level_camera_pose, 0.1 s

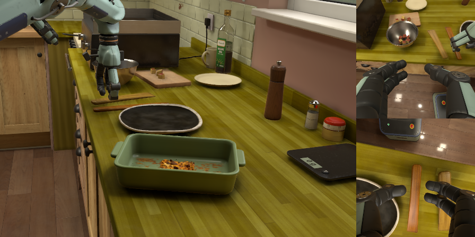R -213 423 1384, 0 100 0, -40 0 92, 40, tips 0 -32 158, 15 30 160, -15 30 160. L -447 266 1568, 57 79 24, 39 0 -92, 42, tips 0 33 177, 15 -31 178, -15 -32 178. Camera 471, 1 33 94, 100 -4 0
R447606596500600500460500592040t500500500i500500500m500500500 L388567642557579524539500408042t500500500i500500500m500500500

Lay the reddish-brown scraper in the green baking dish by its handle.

R448608597500600500460500592040t500500501 L388567642557579524539500408043t500501500i500501500
